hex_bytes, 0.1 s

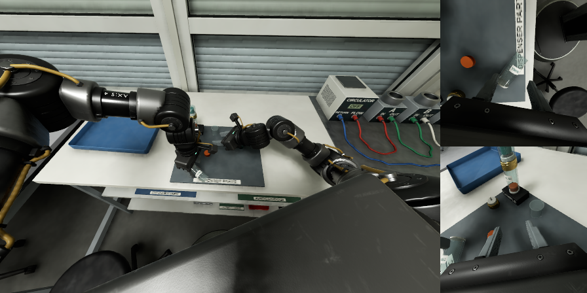R -6 515 437, -67 59 45, 56 0 83, 51. L -102 511 283, 3 100 -1, -33 0 -94, 59. Head -20 53. Camera 1390, 0 80 61, 100 0 0

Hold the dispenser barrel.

80080080080080080089681A7F480E8027938C6759800800
